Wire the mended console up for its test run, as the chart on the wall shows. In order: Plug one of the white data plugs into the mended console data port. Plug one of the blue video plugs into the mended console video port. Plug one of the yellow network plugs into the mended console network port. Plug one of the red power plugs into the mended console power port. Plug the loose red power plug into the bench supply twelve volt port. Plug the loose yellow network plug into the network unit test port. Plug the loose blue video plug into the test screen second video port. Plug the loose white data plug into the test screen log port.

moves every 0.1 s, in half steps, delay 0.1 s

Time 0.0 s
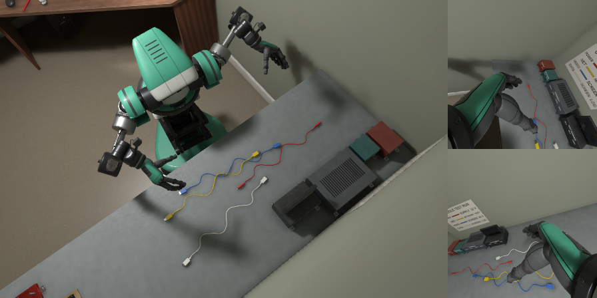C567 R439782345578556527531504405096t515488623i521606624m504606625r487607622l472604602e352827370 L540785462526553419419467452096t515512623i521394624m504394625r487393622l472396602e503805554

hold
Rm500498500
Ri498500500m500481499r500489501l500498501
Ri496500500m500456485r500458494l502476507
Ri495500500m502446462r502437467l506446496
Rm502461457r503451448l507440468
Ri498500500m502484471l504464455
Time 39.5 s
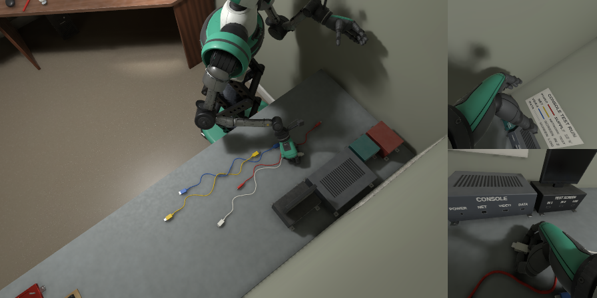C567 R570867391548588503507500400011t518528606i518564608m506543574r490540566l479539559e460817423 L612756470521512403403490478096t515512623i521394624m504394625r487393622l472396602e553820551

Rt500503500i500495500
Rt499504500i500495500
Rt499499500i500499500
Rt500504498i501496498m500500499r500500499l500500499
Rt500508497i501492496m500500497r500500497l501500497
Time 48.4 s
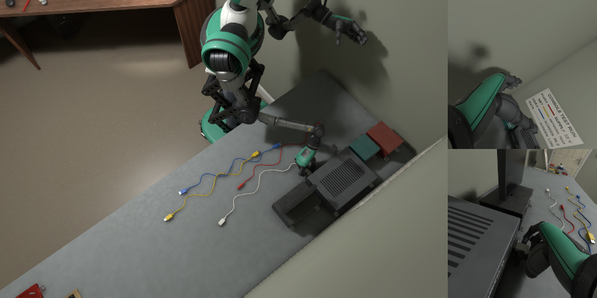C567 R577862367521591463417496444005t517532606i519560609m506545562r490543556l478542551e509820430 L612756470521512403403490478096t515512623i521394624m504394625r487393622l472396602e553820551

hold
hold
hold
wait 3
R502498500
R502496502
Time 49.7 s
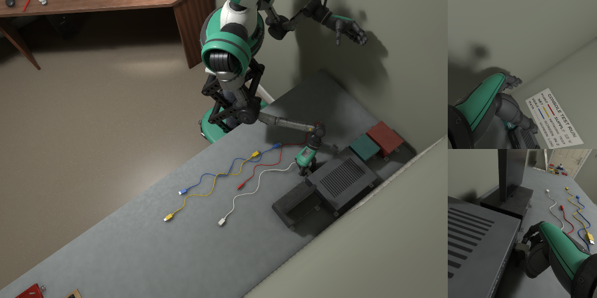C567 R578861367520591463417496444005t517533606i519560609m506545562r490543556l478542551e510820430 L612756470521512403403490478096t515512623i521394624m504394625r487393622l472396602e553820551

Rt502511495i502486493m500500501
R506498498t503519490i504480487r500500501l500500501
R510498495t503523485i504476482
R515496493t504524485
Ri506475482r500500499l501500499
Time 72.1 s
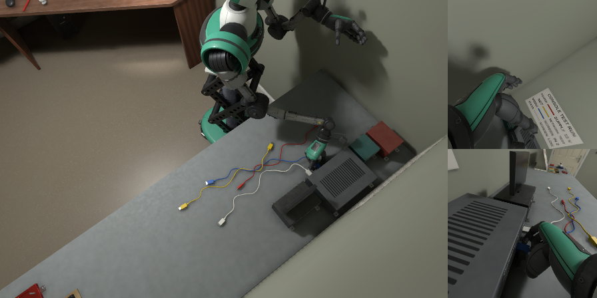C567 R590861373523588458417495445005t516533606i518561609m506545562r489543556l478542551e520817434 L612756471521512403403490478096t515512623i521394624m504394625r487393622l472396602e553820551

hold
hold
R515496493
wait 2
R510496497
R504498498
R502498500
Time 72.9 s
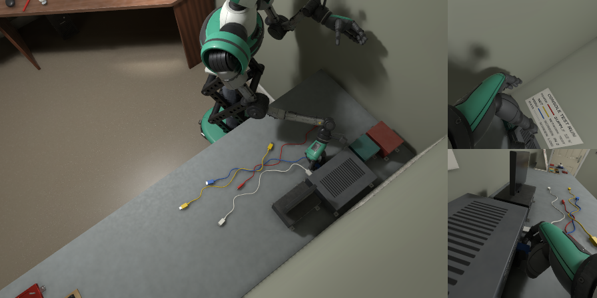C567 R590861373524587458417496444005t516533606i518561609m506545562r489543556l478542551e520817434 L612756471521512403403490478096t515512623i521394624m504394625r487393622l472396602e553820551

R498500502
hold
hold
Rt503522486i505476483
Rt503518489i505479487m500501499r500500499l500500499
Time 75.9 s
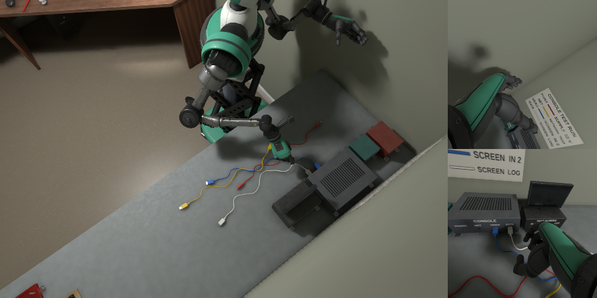C567 R555844384546588513529498404019t516523607i517571608m506544574r490540566l478539559e439800417 L612756470520512403403490478096t515512623i521394624m504394625r487393622l472396602e553820551

R445518510500440500500e444398468
R447520510502440500500e464406468
R449520511502444500500e480412463
R453518507502450500500e490440475
R458520505502454500500e494484498
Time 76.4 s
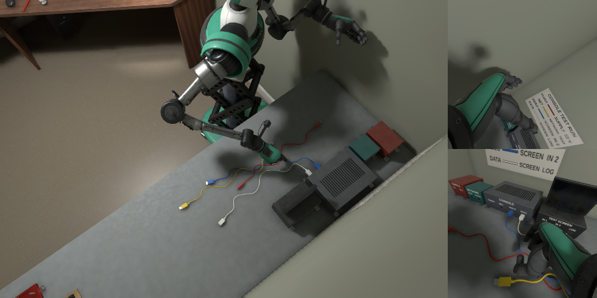C567 R541849388533588535574499432019t516523607i517571608m506544574r490540566l478539559e430778409 L612756470521512403403490478096t515512623i521394624m504394625r487393622l472396602e553820551

R463514508500456500500e495518518
R467514510500462500500e496536526
R475508508500470498500e500536524
R488506505502484500500e501522512
hold
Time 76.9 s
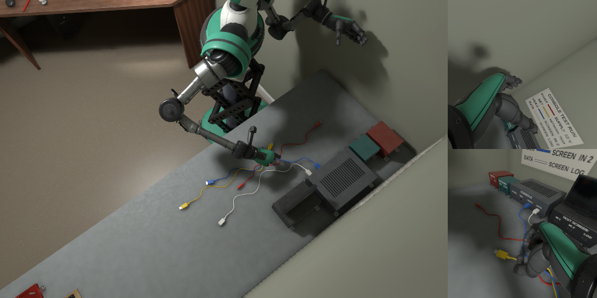C567 R532852391520587544591499459019t516523607i517571608m506544574r490540566l478539559e429783414 L612756470521512403403490478096t515512623i521394624m504394625r487393622l472396602e553820551

hold
R500498500
hold
hold
R503510514500502500500e497514514
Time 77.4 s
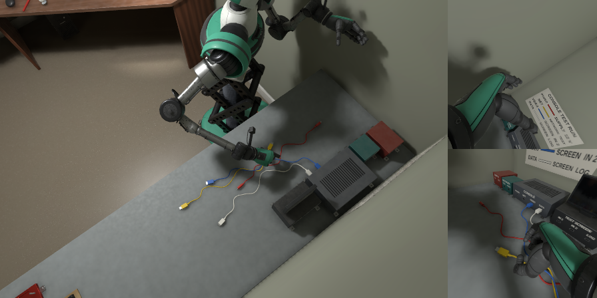C567 R532852391519587545592500460019t516523607i517571608m506544574r490540566l478539559e429784414 L613756470521512403403490478096t515512623i521394624m504394625r487393622l472396602e553820551

R506520530500506500500e496530532
R509528543500510500500e497544548
R513532547498510498500e500552558
R511534539498508500500e504550554
R508532529500506500500e505536538
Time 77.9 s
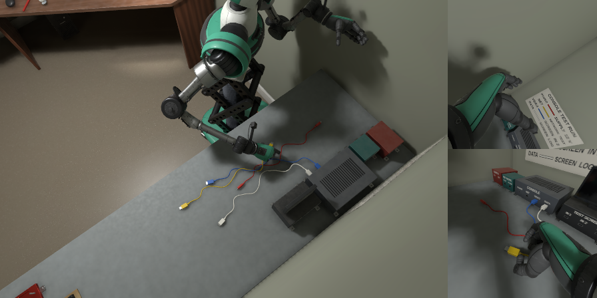C567 R535860400523588543589499454019t516523607i517571608m506544574r490540566l478539559e429794425 L612756470521512403403490478096t515512623i521394624m504394625r487393622l472396602e553820551

R505532516
R502532506
R502524502
R500518500
R500508500
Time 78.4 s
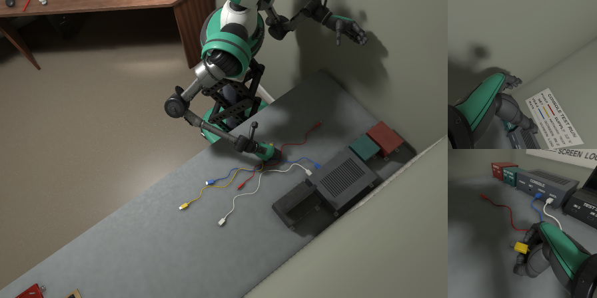C567 R536866402523587543588500453019t516523607i517571608m506544574r490540566l478539559e431798428 L613756470521512403403490478096t515512623i521394624m504394625r487393622l472396602e553820551

hold
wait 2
Rt500505500i500495500
hold
Ri500495500
Ri501495500
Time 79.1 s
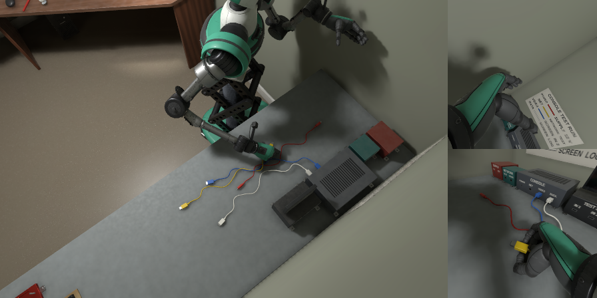C567 R535867402523587543588500453014t518526606i517567608m506544574r490540566l478539559e431798427 L612756470521512403403490478096t515512623i521394624m504394625r487393622l472396602e553820551

Ri501495500
Rt500502500i501495500
Rt500503500i501495500
Rt499504500i500495500
Ri499500500
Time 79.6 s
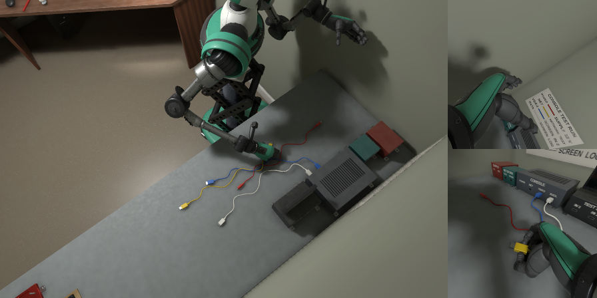C567 R535867402523587543588500453008t518529606i519560608m506544574r490540566l478539559e431798428 L612756470521512403403490478096t515512623i521394624m504394625r487393622l472396602e553820551

Rt500504499i500496498m500500499r500500499
Rt500507497i501492496m500500497r500500497l501501498
Rt501510496i502489495
Rm500500497r500500497l501501497
Rm500500497r500500497
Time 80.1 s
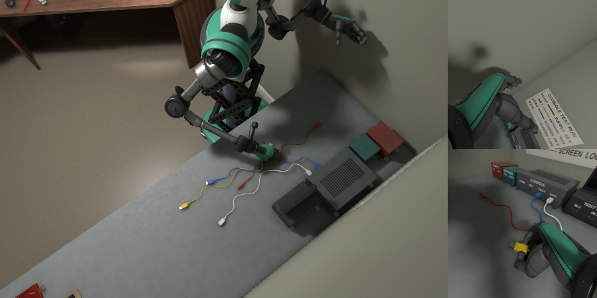C567 R536867402523587543588500453006t518531607i518560608m506544572r490540564l479540558e431798428 L612756470521512403403490478096t515512623i521394624m504394625r487393622l472396602e553820551

Ri502489494m500500497r500500497l500500498
Rm500500497r500500497l500500498
hold
R498492500m500500497r500501497l500501498
R498472500
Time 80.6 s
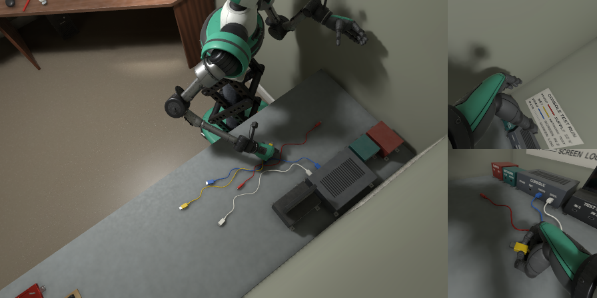C567 R535866402523587543588500453005t518531607i518560609m507544566r490540559l479540554e431798428 L612756470521512403403490478096t515512623i521394624m504394625r487393622l472396602e553820551

R508454499500510500500t500508496i502490495m500500497r500501498l500501498
R520448499500526498500t499505497i501493496m500501498r500501498l500501498
R532452498502540498500t499504498i501494497
R542462499502550498500i501493497r499501499
R546470497502556496500t500505497i502492496r499501500
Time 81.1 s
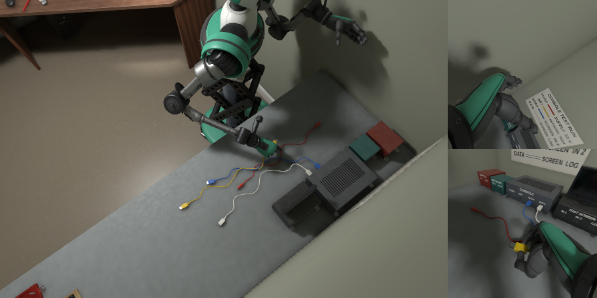C567 R542855402534587536573499432006t518531607i518560609m507545563r490542556l478542551e431802437 L612756470521512403403490478096t515512623i521394624m504394625r487393622l472396602e553820551

R548474497502558496500t500506496i502491495e556570594
R548474497502556498500t501507496i502490495r500501500e563560576
R550474497502556498500t501508496i502489494m500500499e568552561
R550478499502558498500t501509496e573548553
R550482499502558498500e579544541
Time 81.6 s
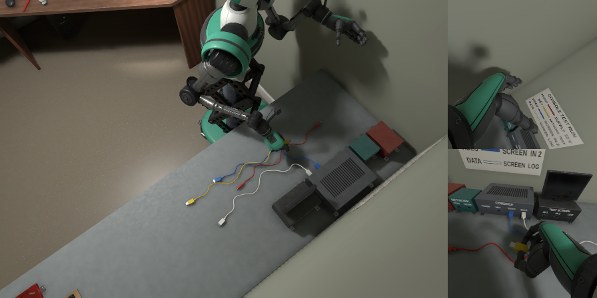C567 R555849400550585516530500405006t518531607i519560609m507545563r490543556l478542551e448818456 L612756470521512403403490478096t515512623i521394624m504394625r487393622l472396602e553820551

R552488500502558500500t500509495e586540530
R556494502502558500500e591536514
R558500504502558502500e596532500
R558506504502556504500e601528489
R562514504502556504500e608520479
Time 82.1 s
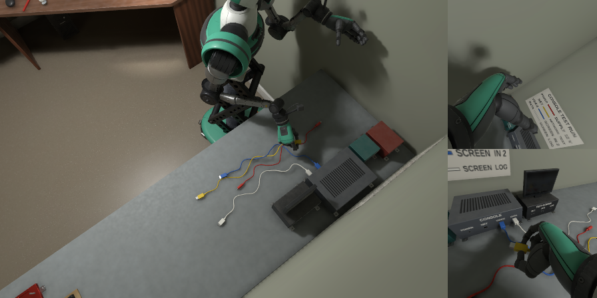C567 R569847399552585490479501402005t518532607i519560609m507545562r490543556l478542551e471826459 L613756470521512403403490478096t515512623i521394624m504394625r487393622l472396602e553820551

R564522506504556504500e614512474
R564524506504558504500e618502470
R564526506504558506500e622492468
R562528502502554506500e619482466
R558532496502548504500e611474463
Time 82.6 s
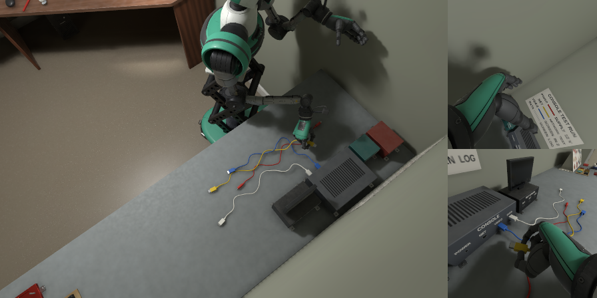C567 R583853399539587470437501422005t518532607i519560609m507545562r490543556l478542551e495827453 L613756470521512403403490478096t515512623i521394624m504394625r487393622l472396602e553820551

R547532487504540502500e589470464
R531530480504528500500e564474470
R517522481502516500500
R505512490
R500502498t501507496
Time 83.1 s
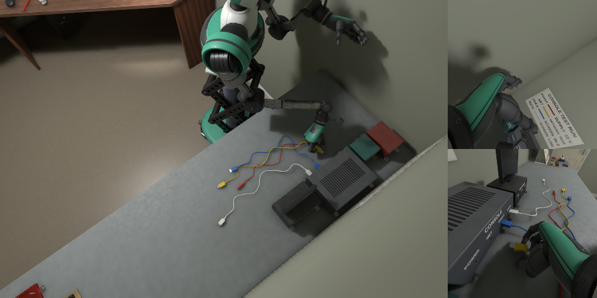C567 R592860395529587461418501442005t518532607i519560609m507545562r490543556l478542551e516821445 L613756470521512403403490478096t515512623i521394624m504394625r487393622l472396602e553820551

Rt501504498i500492496
Rt501503498i500493496
Rm500500501
hold
hold
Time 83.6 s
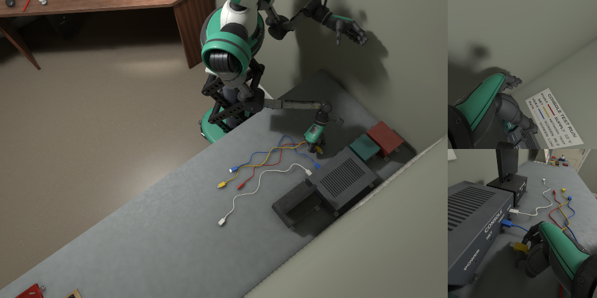C567 R592860395529588461419501442006t519531607i518560609m507545563r490543556l478542551e516821445 L613756470521512403403490478096t515512623i521394624m504394625r487393622l472396602e553820551

hold
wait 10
R502500498
R511502487498498504500
R520502475498496506500
R524502470498496506500
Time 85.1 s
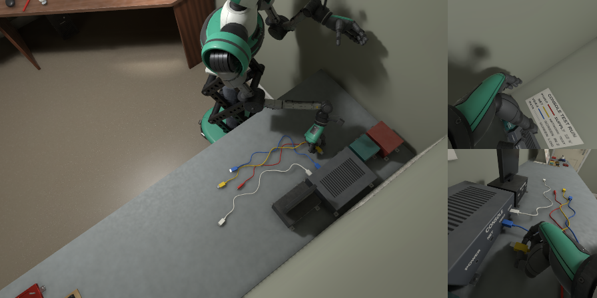C567 R593860393528588461419499441006t519531607i518560609m507545563r490543556l478542551e519819443 L612756470521512403403490478096t515512623i521394624m504394625r487393622l472396602e553820551

R522502469498496504500
R520502473
R515500479
R509498489
hold
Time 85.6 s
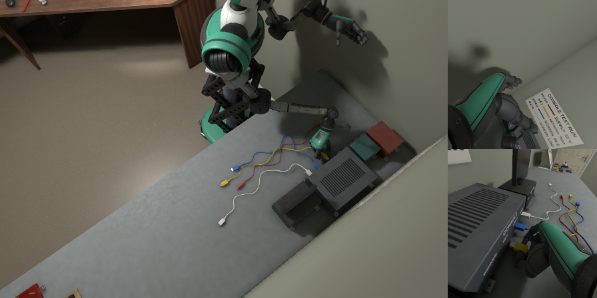C567 R598861387526588460420497440006t519531607i518560609m507545563r490543556l478542551e523816440 L613756470521512403403490478096t515512623i521394624m504394625r487393622l472396602e553820551

hold
hold
R500500500
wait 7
R502500498
R502500496
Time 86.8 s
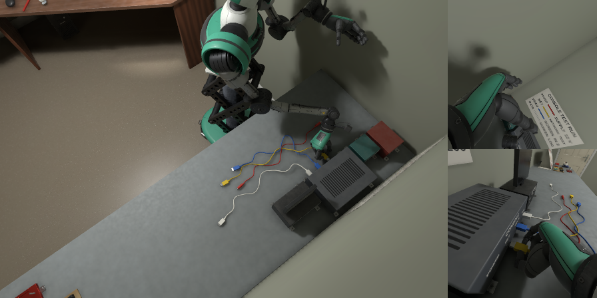C567 R599861386527588460420497440006t519531607i518560609m507545563r490543556l478542551e524816440 L613756470521512403403490478096t515512623i521394624m504394625r487393622l472396602e553820551

R504498494
R505498492
R507500492
R507500492
hold
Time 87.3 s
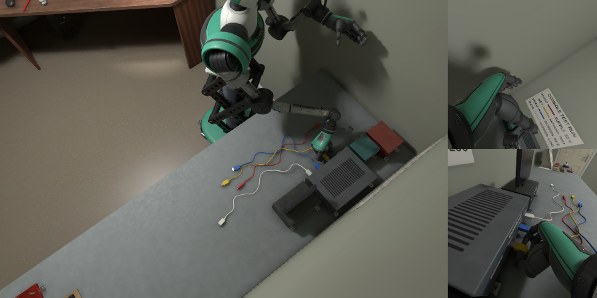C567 R600861385526588460420497440006t519531607i518560609m507545563r490543556l478542551e526815439 L612756470521512403403490478096t515512623i521394624m504394625r487393622l472396602e553820551

Rt499503498
R502498498t499504498i501492496
Rt500505497i502491495
Rt500506497i502490494
Rt500507497i502489494
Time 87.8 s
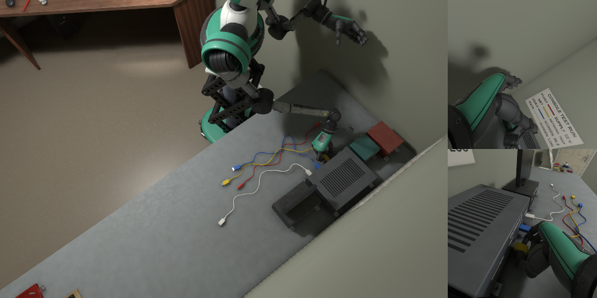C567 R600861384526588460420497440006t519532607i518560609m507545563r490543556l478542551e526815439 L612756470521512403403490478096t515512623i521394624m504394625r487393622l472396602e553820551

Rt500511495i503486492
R504500498t501519490i504480486r500500501l500500501
R506498498t502523486i504476482
R512496497t503523486i502475481r500500499
R512498495t504524486l500500499
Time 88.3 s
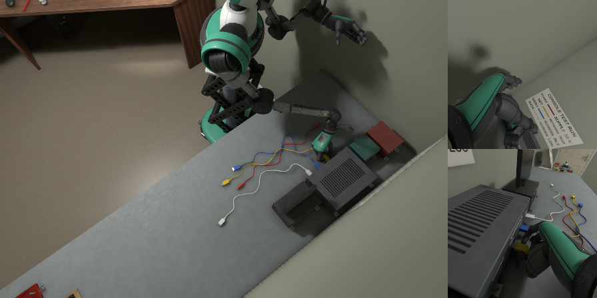C567 R600861384526588460420497440005t517532607i518560609m507545563r490543557l478542552e526814439 L612756470521512403403490478096t515512623i521394624m504394625r487393622l472396602e553820551

Rt504524485
Rm500500499
hold
hold
hold
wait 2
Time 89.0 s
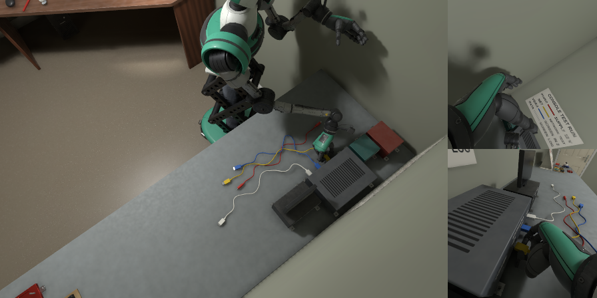C567 R601861384526588460420497440005t518532607i518560609m507545562r490543556l478542551e527814439 L612756471521512403403490478096t515512623i521394624m504394625r487393622l472396602e553820551

R508498495
R511496489
R515496485
R519496479
R519494481
Rt503524484i506475482
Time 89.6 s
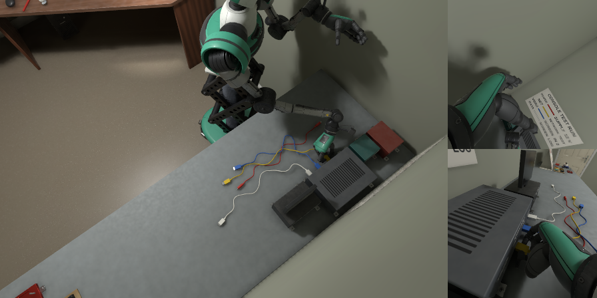C567 R602861382526588461420496440005t517532607i518560609m507545562r490543556l478542551e529812438 L612756471521512403403490478096t515512623i521394624m504394625r487393622l472396602e553820551

hold
R513494491498498500500
hold
hold
hold
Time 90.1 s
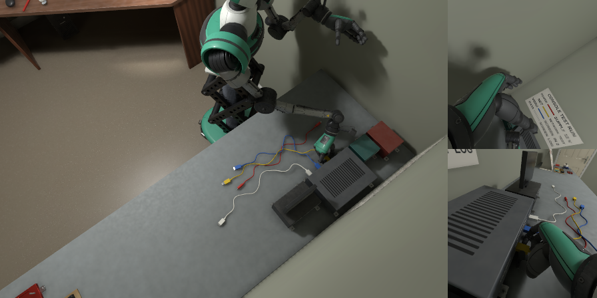C567 R602861382525588460420496440005t516533607i518561609m507545562r490543556l478542551e529812438 L612756471521512403403490478096t515512623i521394624m504394625r487393622l472396602e553820551

R508496495
R504498498
R502498500
R500500502
R498500502
hold
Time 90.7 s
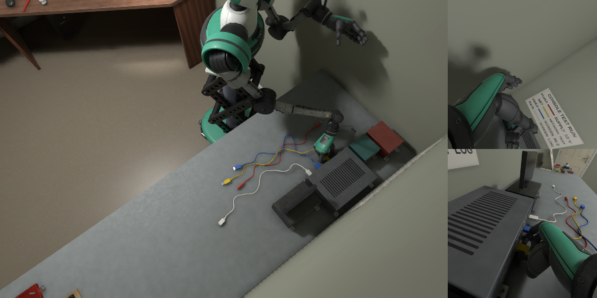C567 R602861382526588460420496440005t516532607i518560609m507545562r490543556l478542551e528813438 L613756470521512403403490478096t515512623i521394624m504394625r487393622l472396602e553820551

R500500502t504523485i506476482
Rt503519488i505479486m500501499r500501499
Rt502513493i503485492l500501499
R502500500t500505498i501494498m500500499l500500499
R502500498t499500500i499500500m500499501r500499501l500500501
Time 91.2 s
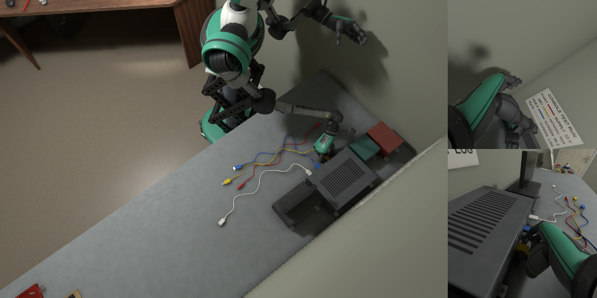C567 R602861382526588460421496439006t518532607i519560609m507546562r490543555l477542550e528813438 L613756470521512403403490478096t515512623i521394624m504394625r487393622l472396602e553820551

Rt499498500i498501500r500499501l500499501
Rt500498500i500502500
R502500498t500497500i500502499
R500496500t500495500i499507499m500500502r500500501l501500501
R495480508t500492500i499510498m500499506r500497503l501500503
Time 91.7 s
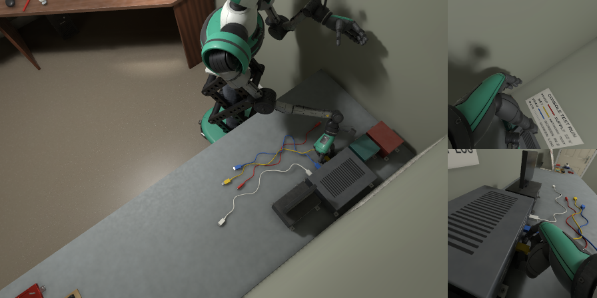C567 R602861382526588460421496439010t516529607i518564609m507545563r490542556l477542551e528813438 L613756470521512403403490478096t515512623i521394624m504394625r487393622l472396602e553820551

R489464515t500495500i499507499r500498506l501498505
R484452525500496500500t500498499i500502499m500500506r500499504l501497504
R480448531500488500500m500500506r500500503l501499504
R481450537500472500500r500500502l501500504
R483458539502456500500r500500502l500500502e430536493
